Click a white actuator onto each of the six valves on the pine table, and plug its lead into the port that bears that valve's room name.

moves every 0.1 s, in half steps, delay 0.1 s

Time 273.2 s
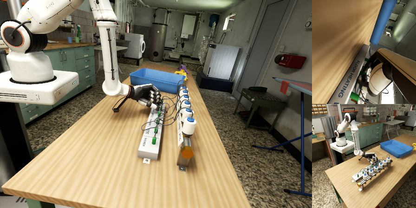C525 R520593442591536482519502598000t521551654i526579657m510564589r486561579l468560572e438462419

R499510499
R499508499
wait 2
R499504499t503515493i503485491
R499500499t500501500i500499500
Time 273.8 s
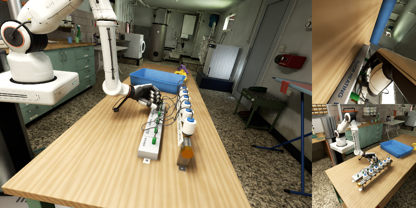C525 R520593442591537482519502598000t522551654i526579657m510564589r486561579l468560572e437462420

Rt500499500i500501500
Rt500498500i500502500
Rt500498500i500502500
Rt500497500i499502500
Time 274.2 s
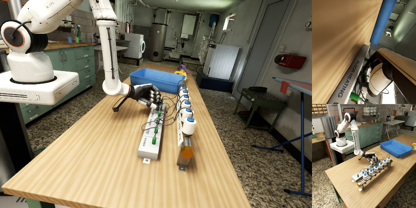C525 R520593442591537482519502598002t521549654i526581657m510564589r486561579l468560572e437462420

R499498499t501491500i498511499m500498506r500500504l501498504
Rt502489500i498515498m500497510r500499506
Rt502493500i499510499m499497511r500495507l501497508
R497498500t502499500i500502500m499500509r500497507l500499504
